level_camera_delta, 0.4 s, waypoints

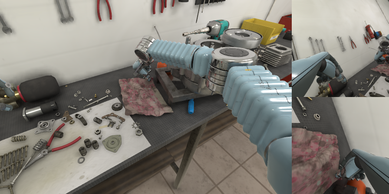R 6 435 642, 54 84 4, -53 31 79, 0, tips 18 74 126, 19 90 126, 7 67 80, -9 62 68, -20 61 58. L -361 261 285, 29 83 48, 11 47 -88, 3, tips 17 -69 129, 16 -108 127, 7 -69 82, -10 -63 72, -20 -60 62. Head -19 41. Camera 1357, 0 66 75, 100 0 0

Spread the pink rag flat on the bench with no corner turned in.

R501501499t500517493i504481493m500499496r500500494l500500495 L500500500500500500499t499500499i500501500m500500500r500500500l501500500
